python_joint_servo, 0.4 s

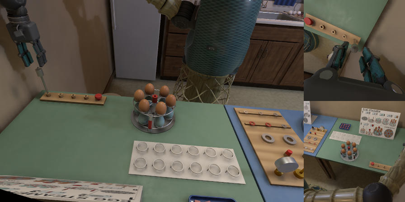R joints 139 50 21 75 -53 -74 -27, 792 -634 196, 0 0 -100, 48 -88 0, 42. Torso joints 534. Base. Camera 1211 59 541, -73 -28 -62, -41 91 6
arm.servo_j([2.419, 0.873, 0.363, 1.303, -0.932, -1.296, -0.478])
arm.gripper.move(0.042)
torso.move(0.534)
base.move(0.000, 0.000, 0.000)

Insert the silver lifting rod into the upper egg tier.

arm.servo_j([2.392, 0.887, 0.372, 1.315, -0.950, -1.269, -0.468])
